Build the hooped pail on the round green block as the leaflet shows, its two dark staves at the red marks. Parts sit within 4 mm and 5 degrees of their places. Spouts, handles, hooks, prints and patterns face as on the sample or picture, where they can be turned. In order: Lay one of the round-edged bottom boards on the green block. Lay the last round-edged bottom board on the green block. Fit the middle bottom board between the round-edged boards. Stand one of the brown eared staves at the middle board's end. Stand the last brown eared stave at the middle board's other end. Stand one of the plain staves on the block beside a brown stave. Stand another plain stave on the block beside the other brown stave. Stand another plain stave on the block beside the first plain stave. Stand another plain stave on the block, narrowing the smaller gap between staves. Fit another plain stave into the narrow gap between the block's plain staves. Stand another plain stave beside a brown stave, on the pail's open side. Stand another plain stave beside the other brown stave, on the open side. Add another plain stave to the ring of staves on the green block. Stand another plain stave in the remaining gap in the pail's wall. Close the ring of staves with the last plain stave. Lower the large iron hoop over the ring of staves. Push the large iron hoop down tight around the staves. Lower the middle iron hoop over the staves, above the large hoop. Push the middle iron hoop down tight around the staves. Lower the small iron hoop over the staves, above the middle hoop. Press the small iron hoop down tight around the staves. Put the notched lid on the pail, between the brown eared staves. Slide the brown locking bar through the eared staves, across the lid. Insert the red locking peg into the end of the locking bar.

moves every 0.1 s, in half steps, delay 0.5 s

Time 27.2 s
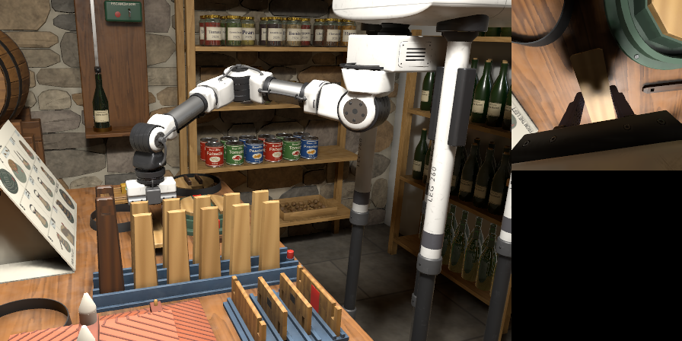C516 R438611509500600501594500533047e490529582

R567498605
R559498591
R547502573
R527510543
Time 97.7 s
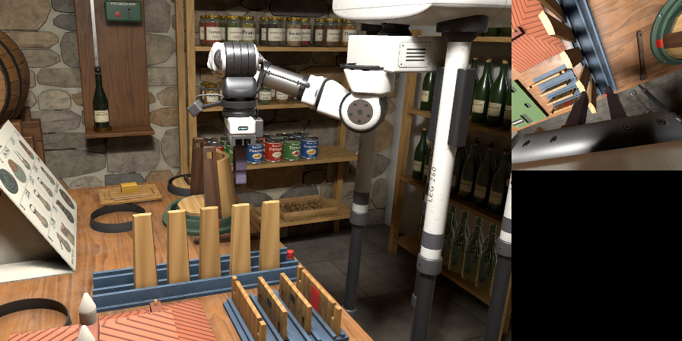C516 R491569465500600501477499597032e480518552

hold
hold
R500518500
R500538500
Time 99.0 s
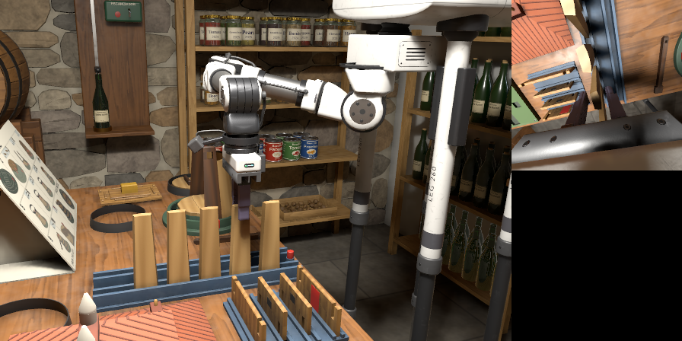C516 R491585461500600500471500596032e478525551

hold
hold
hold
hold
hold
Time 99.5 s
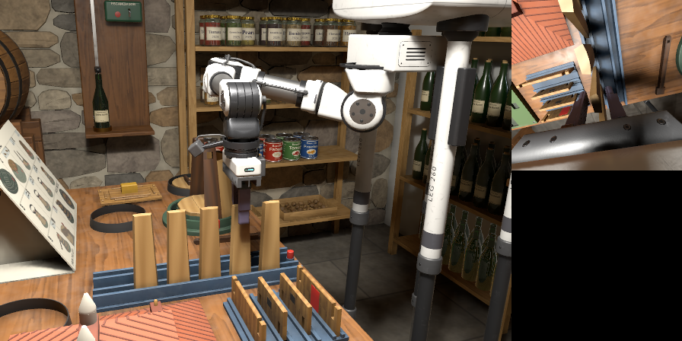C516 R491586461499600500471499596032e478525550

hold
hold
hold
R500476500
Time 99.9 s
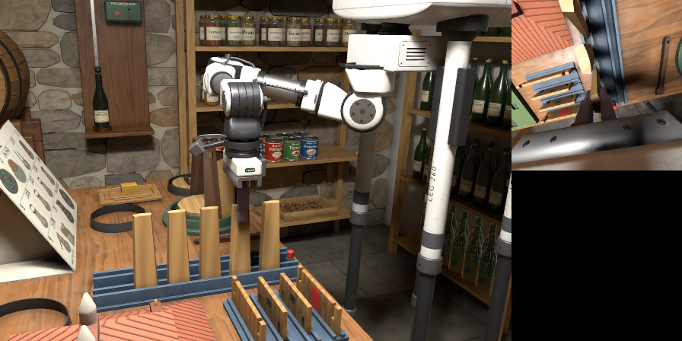C516 R491586461499600500471499596012e478525550

R499452502
R491434513500498500500
R476436528500494500500
R452446557500490500500e517494560
R432458582500486500500
R419466600500482500500
R421466606500482500500
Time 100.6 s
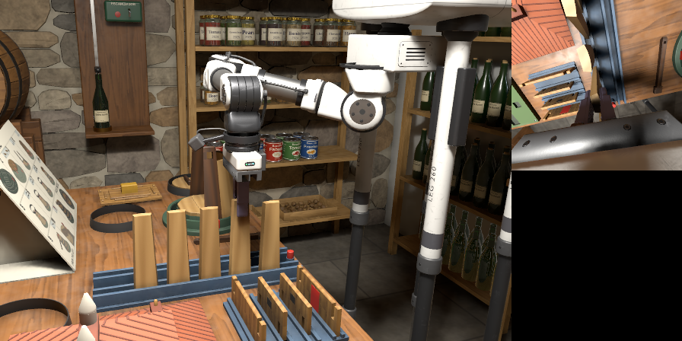C516 R491580461499600500471500596012e479522552

R426468609502482501500
R428466612502482501500e550478580
R433466615502480501500e555474575
R438464618500480502500
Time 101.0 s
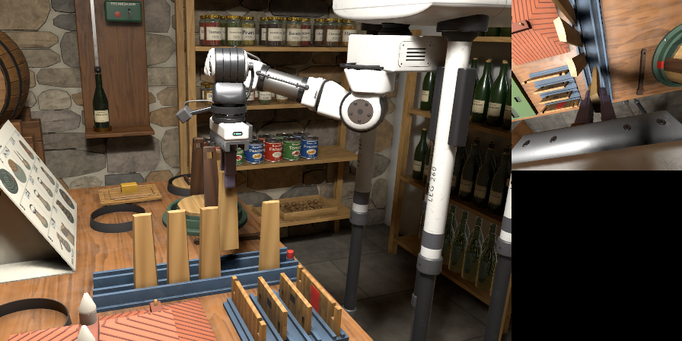C516 R481569474499600500463499593012e484521567

R445466620500480502500e555492567
R450466623502482501500e562474561
R458464623502482501500e561478555
R465464626502480501500e555494550
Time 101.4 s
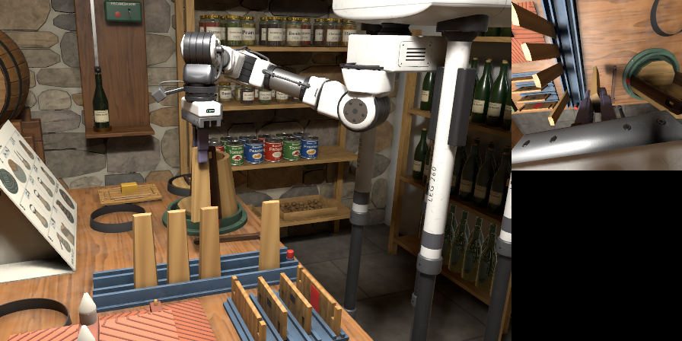C516 R465563497498600501451499587012e494519584

R471466628502480501500e563482547
R476472631502482500500e566476542
R484488629502482500500
R486514621502482501500
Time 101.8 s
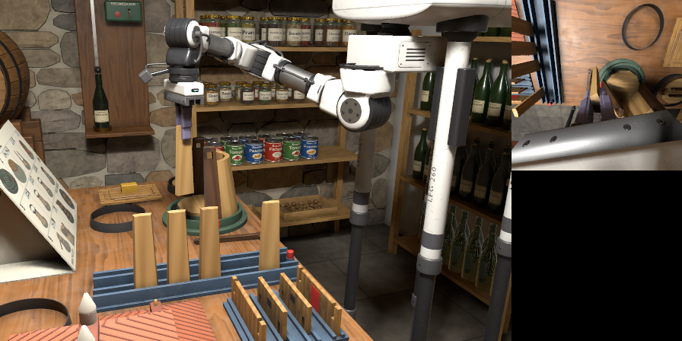C516 R455556521497600501440498580012e506516596

R490560593502486501500
R494598561502492500500
R497612530500496500500
R498602511
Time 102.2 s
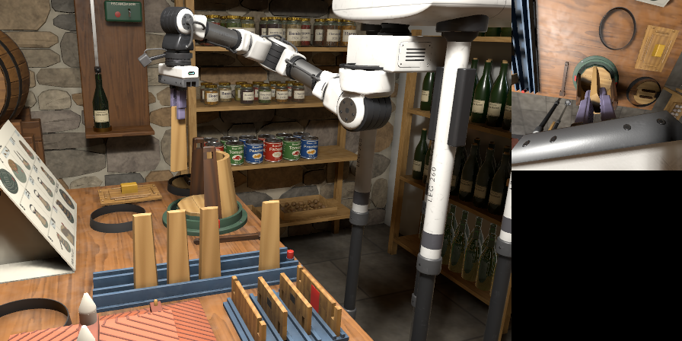C516 R449549547497600501430497571012e518514605

R500574500
R500546500
R500520500
hold
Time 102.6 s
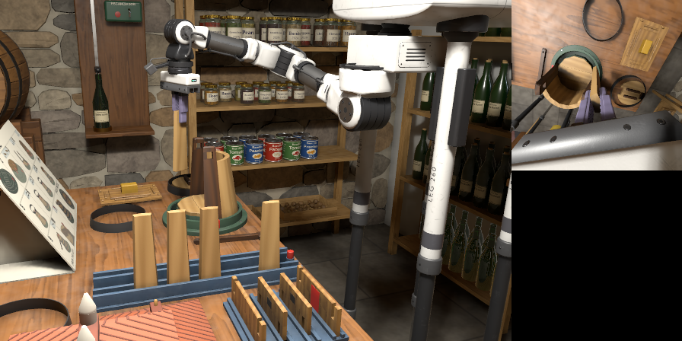C516 R447563564497600502424496565012e524524612

hold
hold
hold
R508500492502498500500
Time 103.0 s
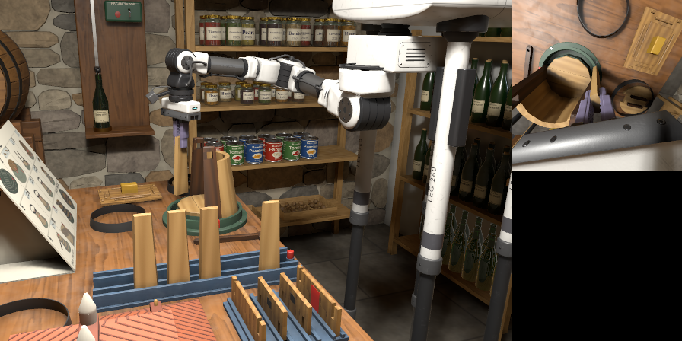C516 R447576565496600502424496565012e524529613

R517502484
R519512483502498501500
R514522488503500503500
R510530491505500505500
R510532491508500508500
R510528491508500508500
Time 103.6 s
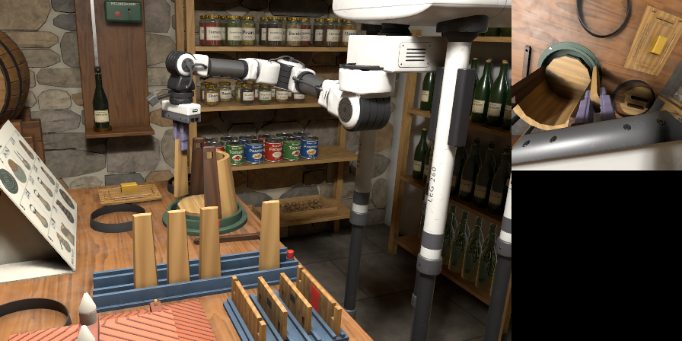C516 R448577564496600503424496564012e525529613

R510520491506500509500
hold
hold
hold
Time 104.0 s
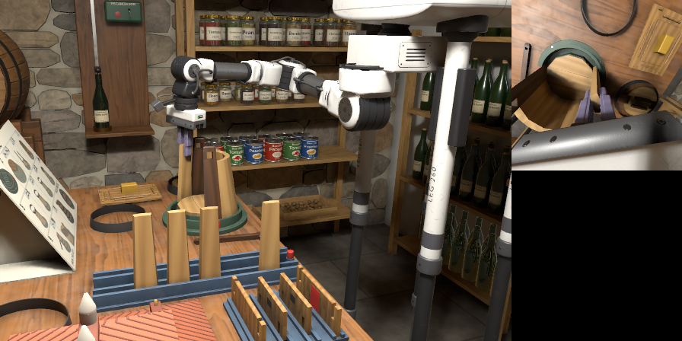C516 R451581562493600505424491564012e526531614

R500500498500500500512
hold
hold
hold
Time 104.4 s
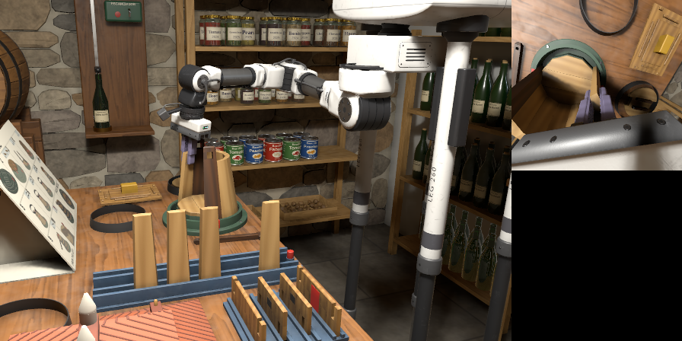C516 R452585560488599509424485564012e527531615

hold
hold
R500496500
R504476499
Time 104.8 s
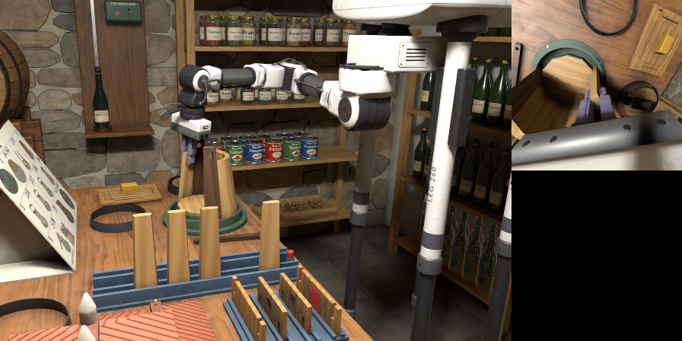C516 R452585560488599510424485564013e527531615

R505452497
R509424494
R510408491
R513412487500502500500
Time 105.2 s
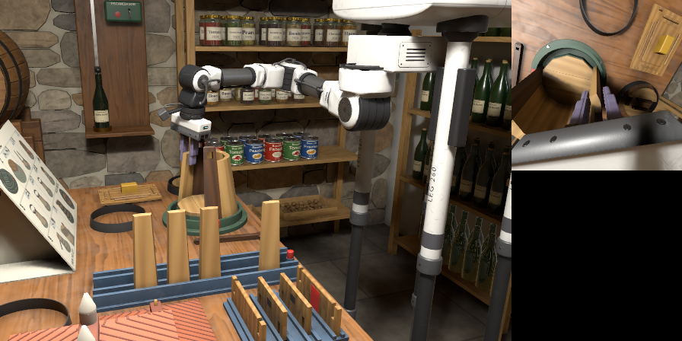C516 R452585560488599509424485564024e527531615

R517430475498506499508
R530462447498512499500
R544488417495516497500
R557506396495518497500
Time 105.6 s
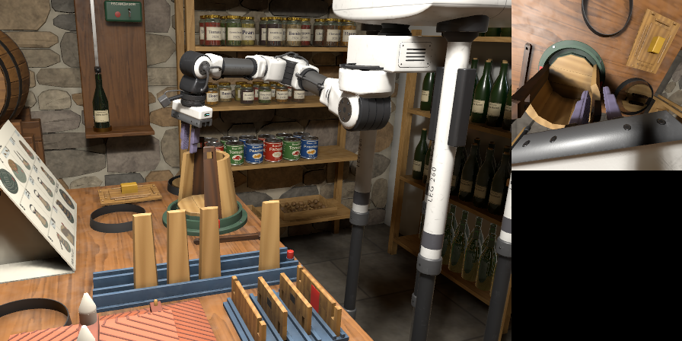C516 R454571559488599509424485564024e528524614

R563510386495518497500
R566512381495518497500
R568512381495518497500e444480454
R568512381495520497500
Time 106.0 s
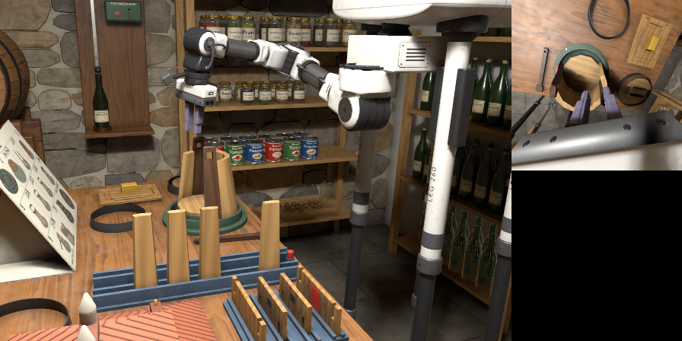C516 R460562549489599508429487569032e526517611

R566510381495520495500
R566510381495520495500e423498428
R566512381495520497500e419508419
R566512381495520497500e424500407
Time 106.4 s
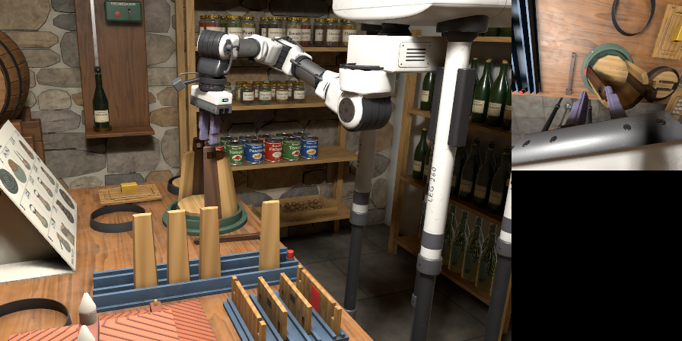C516 R473564526492599507438490578032e516513604

R566510381495520497500e424508397
R566510381495520495500e429508387
R564512384495520495500e443500382
R557512398495518497500e453512390
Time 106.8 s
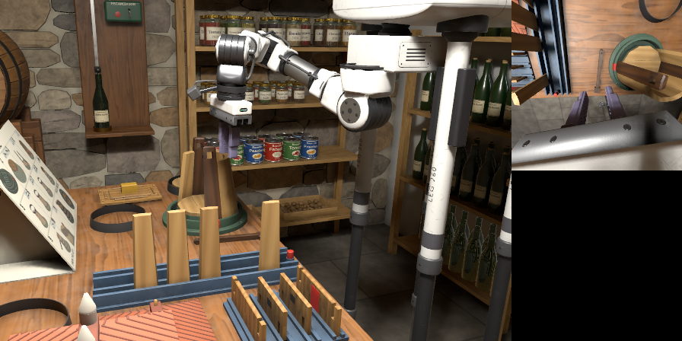C516 R487566502495600505450494586032e501511589

R548512416497514497500e461524407
R528518448497510497500e476522442
R513522476
R503516495498502500500
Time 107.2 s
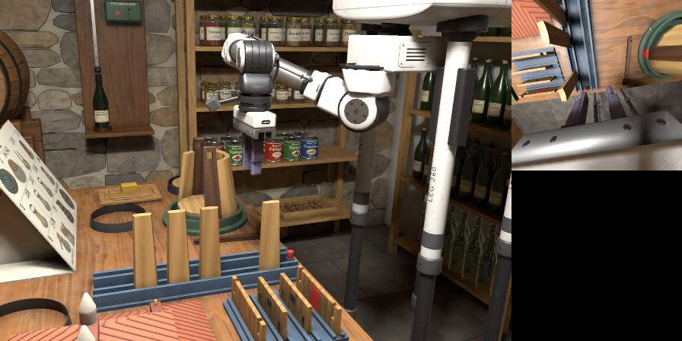C516 R500569478498600502462497592032e487511566

hold
hold
hold
hold
